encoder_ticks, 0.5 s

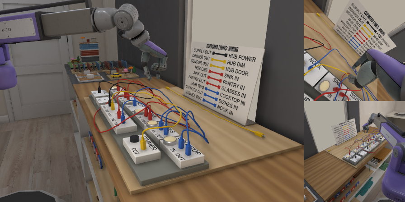R joints 51 95 181 25 -69 -51, 569 -514 1034, -4 -4 -100, 100 -7 -4, 6, tips 15 30 122, 15 65 123, 6 36 87, -9 31 78, -19 32 70. Torso joints 686. Base. Camera 98 -1245 1212, 51 81 -30, 84 -54 -1
2628,3124,181,2330,1258,1466,6,15,30,122,15,65,123,6,36,87,-9,31,78,-19,32,70,686,0,0,2048

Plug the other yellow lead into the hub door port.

2513,3108,196,2357,1251,1638,5,15,30,122,15,65,122,6,36,87,-9,31,78,-18,33,70,686,0,0,2048
